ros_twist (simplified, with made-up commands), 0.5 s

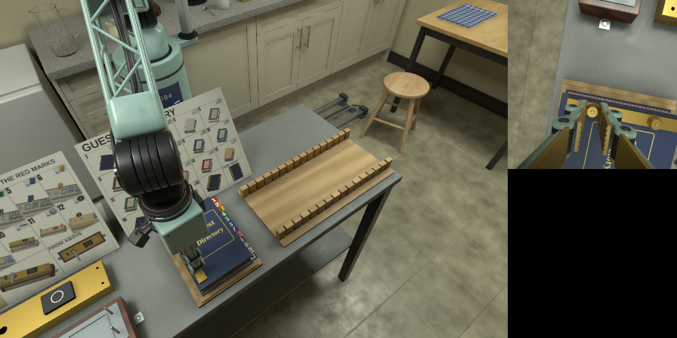R 953 -273 945, 0 0 -100, -100 -6 0, 20. Base. Camera 1310 -313 1618, -56 36 -74, 57 82 -4

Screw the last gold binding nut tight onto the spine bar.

twist: {linear: {x: 0.000, y: 0.001, z: 0.000}, angular: {x: 0.00, y: 0.00, z: -1.51}}
gripper: {position: 0.000}
cmd_vel: {linear: {x: 0.000, y: 0.000}, angular: {z: 0.000}}
